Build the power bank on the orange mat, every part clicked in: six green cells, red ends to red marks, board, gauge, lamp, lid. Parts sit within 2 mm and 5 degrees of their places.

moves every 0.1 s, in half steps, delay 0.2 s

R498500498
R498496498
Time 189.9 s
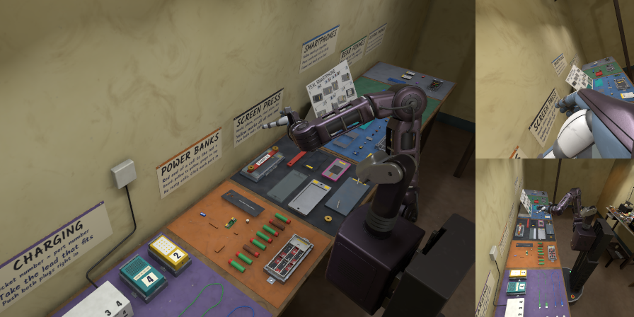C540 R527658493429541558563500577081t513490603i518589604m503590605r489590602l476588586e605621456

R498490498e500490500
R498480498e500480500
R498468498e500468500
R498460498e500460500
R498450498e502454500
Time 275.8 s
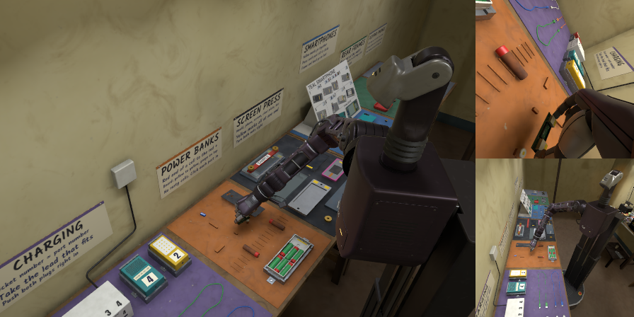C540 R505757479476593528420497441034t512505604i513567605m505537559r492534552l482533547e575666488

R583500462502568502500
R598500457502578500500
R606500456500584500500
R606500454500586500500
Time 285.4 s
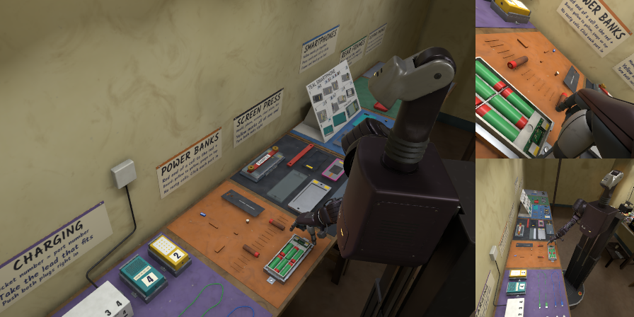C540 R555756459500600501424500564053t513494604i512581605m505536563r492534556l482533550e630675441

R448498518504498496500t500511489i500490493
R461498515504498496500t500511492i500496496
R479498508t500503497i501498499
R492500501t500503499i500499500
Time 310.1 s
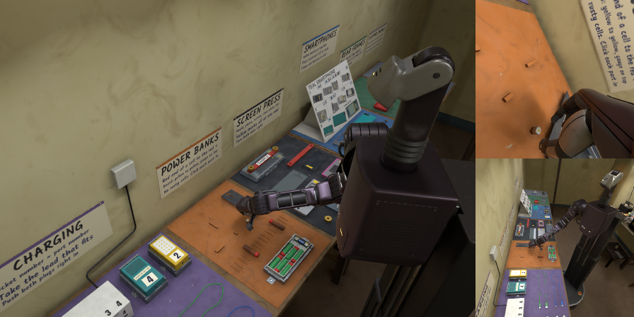C540 R509760486524593529424500565016t513519604i513559605m505537562r492534556l482533551e581697455

R500526498500498500500t500504500i500495500
R500522498i500495500
R500514498t500503500i500495500
Rt500503500i501495500
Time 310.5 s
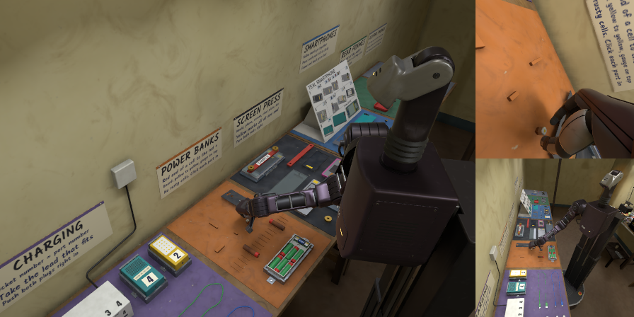C540 R509763486524593529424500565010t513524604i513555605m505537562r492534556l482533551e579698454

Rt500504500i501495500
R500500498t500504500i501495500
Rt500501499i500497499r500500499l500500499
Rt500504499i500495498m500500498r500500498l500500498
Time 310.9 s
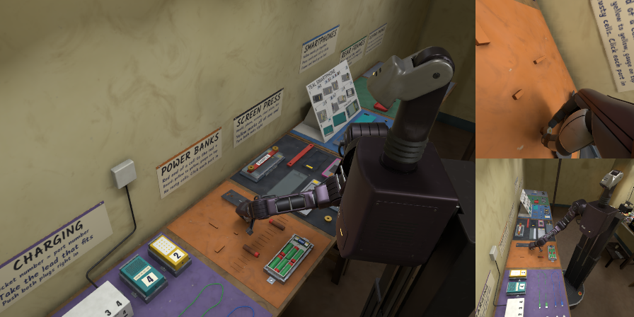C540 R509765486524593529423500564004t513527605i514549606m505537562r492534556l482533551e579698454

Rm500500497r500500497
Rt500507499i501494499l500500498
Ri501495499m500500497r500500498l500500498
hold
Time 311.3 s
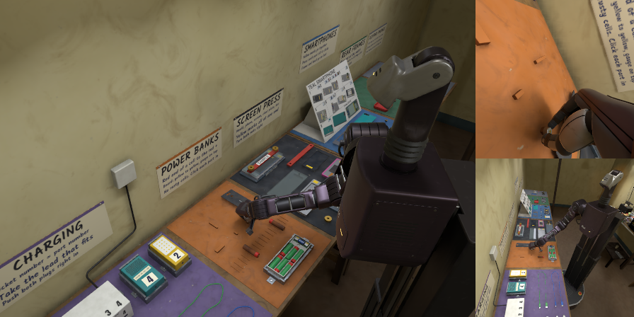C540 R509765486524593529423500564003t513527605i513548605m505537560r492534554l482533549e579698454

R500494498
R500480498t501505498i501494498m500500499r500501498l500501499
R502464496
R515456487
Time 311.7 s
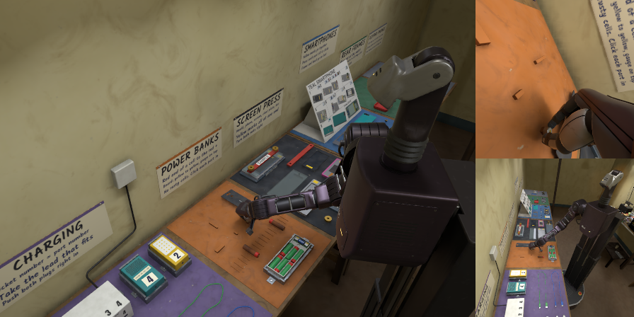C540 R509765485524593529423500564003t512528605i514548606m505537558r492534552l482533547e579698454

R536458473
R566472451e571488495
R589488435e587486485
R602498426e594482473
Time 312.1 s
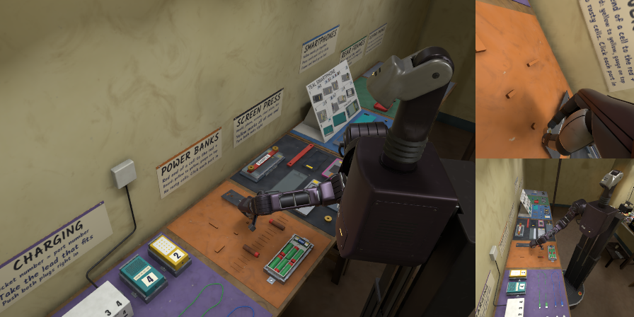C540 R512758483524593529423500564003t513527604i514548606m505537558r492535551l482534546e584697455

R604500422e593480463
R604502422e591474459
R602504424e588470457
R592508431e575470458
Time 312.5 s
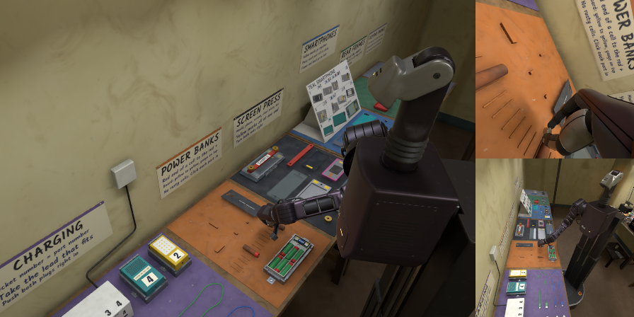C540 R532756469524593529423500564003t513527604i514548606m505537558r492535551l482534546e606692449

R579512440e559474462
R556514456
R534512473
R515508487
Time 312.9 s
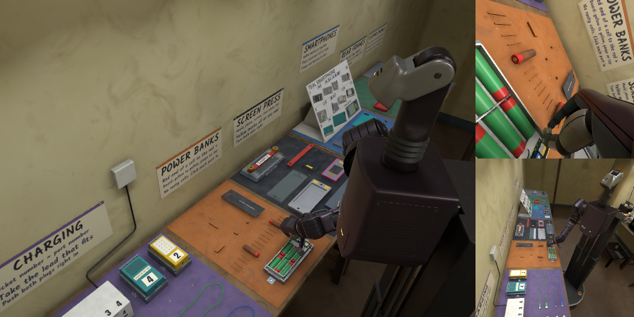C540 R548757458524593529423500564003t513527604i514548606m505537558r492535551l482534546e616688443

hold
hold
Rt502506499i500495499
hold
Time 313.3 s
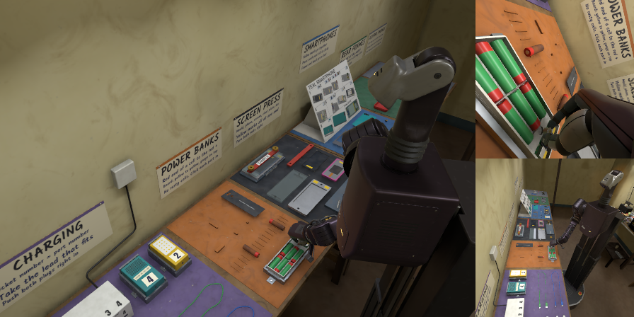C540 R553759454524593529423500564003t513527604i514548606m505537558r492535551l482534546e619687440

hold
hold
R496500500
R494500500
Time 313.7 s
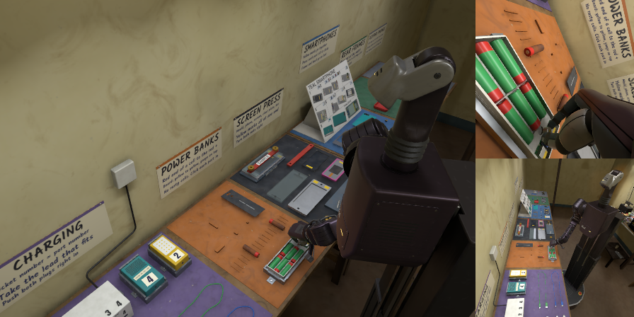C540 R553759454524593529423500564003t514528605i513548606m505537558r492535551l482534546e619687440

hold
hold
hold
R500502498498502502500
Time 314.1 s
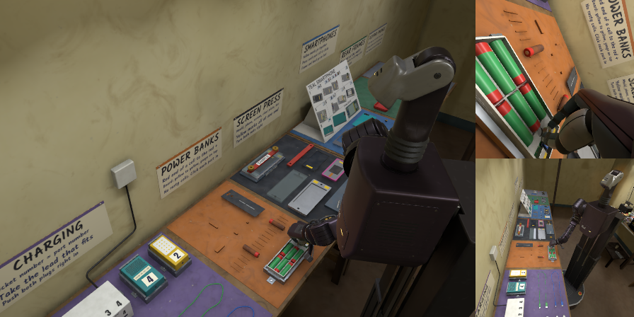C540 R552759454524593529423500564003t514528605i513548606m505537558r492535551l482534546e619687440

R502506498t499505499i501494498
R502510498
R500512498
R498510498
hold
